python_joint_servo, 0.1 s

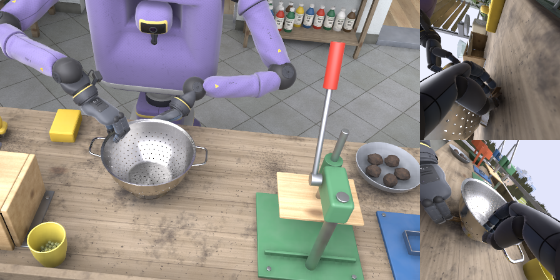R joints 76 32 -78 92 75 -44 -2, 547 -42 113, 10 17 -98, 49 85 20, 0, tips 17 33 105, 26 47 106, 7 47 106. L joints 43 35 -71 115 3 -46 12, 476 55 18, 62 2 -78, -35 90 -26, 19, tips 15 -24 105, 26 -59 107, 7 -59 107. Torso joints 376. Camera 1351 192 894, -73 1 -69, -6 99 8
right.servo_j([1.324, 0.556, -1.363, 1.614, 1.317, -0.764, -0.028])
right.gripper.move(0.000)
right.move_thumb(0.017, 0.033, 0.105)
right.move_index(0.026, 0.047, 0.106)
right.move_middle(0.007, 0.047, 0.106)
left.servo_j([0.747, 0.617, -1.237, 2.008, 0.052, -0.801, 0.208])
left.gripper.move(0.019)
left.move_thumb(0.015, -0.024, 0.105)
left.move_index(0.026, -0.059, 0.107)
left.move_middle(0.007, -0.059, 0.107)
torso.move(0.376)

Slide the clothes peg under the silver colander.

right.servo_j([1.325, 0.555, -1.363, 1.613, 1.317, -0.764, -0.028])
right.move_thumb(0.018, 0.041, 0.103)
right.move_index(0.026, 0.042, 0.103)
right.move_middle(0.007, 0.045, 0.105)
left.servo_j([0.744, 0.620, -1.236, 2.013, 0.050, -0.804, 0.209])
left.gripper.move(0.026)
left.move_thumb(0.018, -0.017, 0.106)
left.move_index(0.026, -0.060, 0.107)
